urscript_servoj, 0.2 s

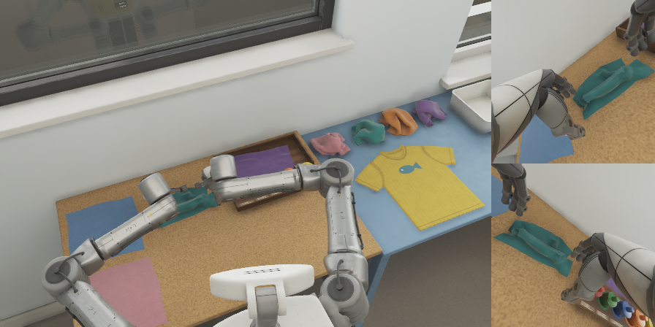R joints 82 47 -72 109 60 -82 79, 684 -77 111, -9 0 -100, 100 3 -9, 75, tips 11 5 134, 25 97 136, 7 97 135, -11 97 132. L joints 74 46 -62 108 55 -89 74, 692 104 110, -8 1 -100, -100 -1 8, 75, tips 11 -5 134, 25 -96 135, 7 -97 135, -12 -97 132. Torso joints 563. Base. Camera -301 171 1338, 64 -24 -73, -37 -93 -2
servoj([1.4310, 0.8197, -1.2580, 1.8984, 1.0489, -1.4253, 1.3839]) # right
rq_move(69) # right
set_thumb([0.011, 0.005, 0.134]) # right
set_index([0.025, 0.097, 0.136]) # right
set_middle([0.007, 0.097, 0.135]) # right
set_ring([-0.011, 0.097, 0.132]) # right
servoj([1.2895, 0.7987, -1.0788, 1.8874, 0.9605, -1.5452, 1.2990]) # left
rq_move(71) # left
set_thumb([0.011, -0.005, 0.134]) # left
set_index([0.025, -0.096, 0.135]) # left
set_middle([0.007, -0.097, 0.135]) # left
set_ring([-0.012, -0.097, 0.132]) # left
set_torso([0.563])
set_base([0.000, 0.000, 0.0000])

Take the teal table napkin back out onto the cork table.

servoj([1.4197, 0.8212, -1.2615, 1.9068, 1.0318, -1.4005, 1.3583]) # right
rq_move(70) # right
servoj([1.2735, 0.8006, -1.0786, 1.9007, 0.9534, -1.5397, 1.3092]) # left
rq_move(69) # left
set_index([0.024, -0.097, 0.135]) # left
set_middle([0.007, -0.096, 0.136]) # left
set_base([0.000, 0.000, 0.0002])
